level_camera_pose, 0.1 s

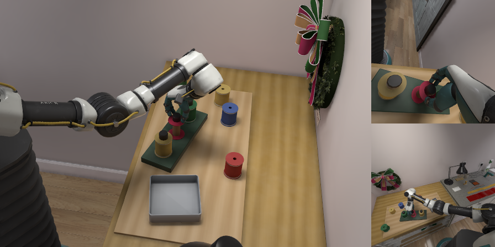R 5 947 1075, 0 100 0, -73 0 69, 38, tips 15 21 124, 24 73 126, 6 73 125, -10 41 59, -22 40 53. Base. Camera 1945, 2 67 74, 100 -3 0
R501737519500600500427500569038t500500500i500500500m500500500r500500500l500500500 B500500500

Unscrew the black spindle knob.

R501737518500600500439500579036i500499500m501499500r500500502l501499503
